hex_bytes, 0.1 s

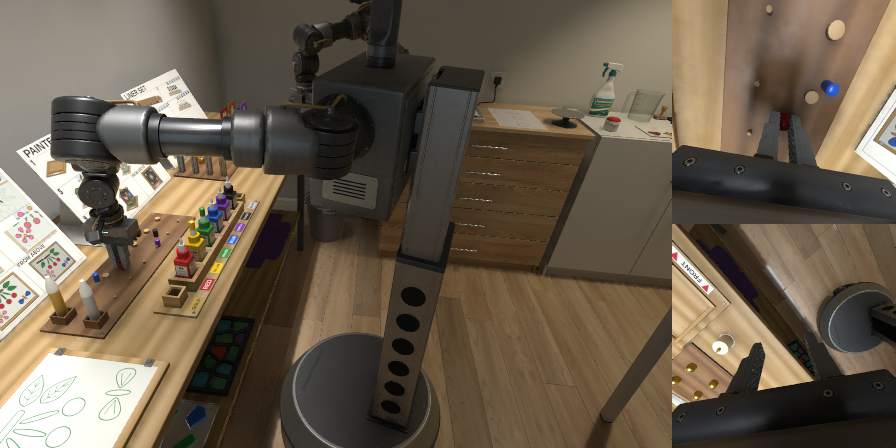R -88 494 1443, 0 100 0, 86 0 -51, 50. L -498 648 794, 0 100 0, -100 0 9, 12. Base. Camera 668, 3 54 84, 100 -5 0

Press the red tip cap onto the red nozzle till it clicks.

8008008008008008008AA8067EB780800800800FEF800800800
